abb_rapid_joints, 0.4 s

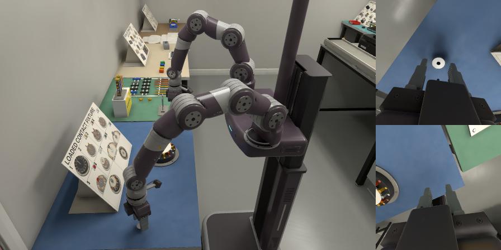R joints 20 22 38 101 0 19 -1, 375 -302 122, -1 0 -100, -32 -95 0, 33. L joints 19 56 27 62 0 34 12, 513 344 38, 1 0 -100, 52 -85 0, 49. Torso joints 831. Base. Camera 374 963 877, -4 -83 -56, -100 5 0
T_ROB_R: MoveAbsJ [19.8,21.8,38.3,101.0,0.2,19.3,-1.1], vmax, fine, tool0;
T_ROB_R: g_MoveTo 32.8;
T_ROB_L: MoveAbsJ [19.0,56.3,27.3,62.0,0.3,34.0,12.1], vmax, fine, tool0;
T_ROB_L: g_MoveTo 48.5;
Set_torso [831.0];
Set_base [0.0,0.0,0.0];

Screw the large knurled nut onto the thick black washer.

T_ROB_L: MoveAbsJ [19.0,59.5,27.2,59.9,0.3,32.9,12.1], vmax, fine, tool0;
